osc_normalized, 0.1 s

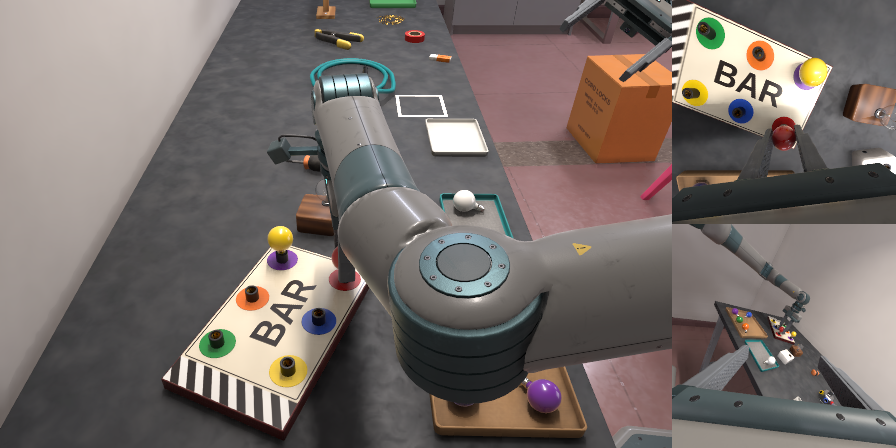R 603 -106 253, 0 97 -26, 91 10 41, 128. L 608 463 57, 0 0 -100, 86 -51 0, 39. Camera 151 827 603, 62 -47 -63, -61 -79 -1

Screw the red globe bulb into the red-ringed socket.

[0.000, 0.000, 0.000, 0.000, 0.000, 0.000, -1.00, 0.000, 0.000, 0.000, -0.001, 0.000, -0.217, 0.49]
